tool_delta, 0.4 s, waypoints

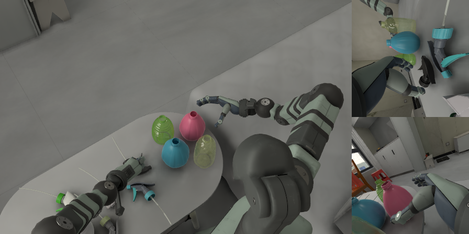R 119 1108 723, -83 25 -49, -51 0 86, 81, tips 13 -17 100, 18 95 100, 3 96 102, -11 97 98. L -142 1141 530, -21 81 55, -83 15 -54, 58, tips 13 -4 105, 20 -74 106, 5 -75 105, -9 -34 55. Camera 1624, 1 84 54, 100 -1 0

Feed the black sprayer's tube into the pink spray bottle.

R501502515499500500500t500500500i500500500m500500500r500500500 L500499518500500500491t500497500i500503500m500505500r500500500
